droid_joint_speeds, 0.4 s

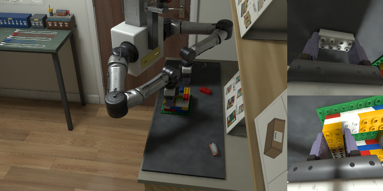R joints 78 59 -76 136 88 -97 52, 364 -233 71, 0 0 -100, -41 91 0, 38. L joints 93 27 -102 138 -96 81 -43, 300 68 28, 0 0 -100, 44 -90 0, 62. Torso joints 384. Base. Camera 1079 -1455 1119, -48 66 -58, 82 57 -3

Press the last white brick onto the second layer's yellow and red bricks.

[0.02, 0.00, 0.01, 0.00, 0.03, -0.01, 0.00, 0.59, 0.02, 0.00, 0.02, 0.00, 0.04, 0.01, -0.01, 0.43, 0.001, 0.000, 0.000, 0.000]
